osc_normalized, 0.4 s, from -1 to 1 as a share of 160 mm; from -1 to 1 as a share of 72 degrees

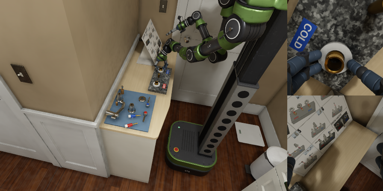R 390 -467 287, 46 -45 -77, -71 -71 0, 126, tips 0 -75 146, 12 74 147, -12 74 147. L 445 -235 55, -3 -1 -100, 87 49 -3, 39, tips 0 27 144, 12 -29 146, -12 -29 146. Base. Camera 333 1028 988, 13 -69 -71, -97 -24 5

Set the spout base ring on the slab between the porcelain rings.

[0.000, 0.000, 0.000, 0.000, 0.000, 0.000, -1.00, 0.000, 0.000, 0.000, 0.000, 0.000, 0.000, 0.000, 0.000, 0.000, 0.000, 0.004, -0.003, 0.000, 0.000, 0.000, -0.02, 0.000, 0.029, 0.001, 0.000, -0.025, 0.000, 0.000, -0.028, 0.000, 0.000, 0.000, 0.000]
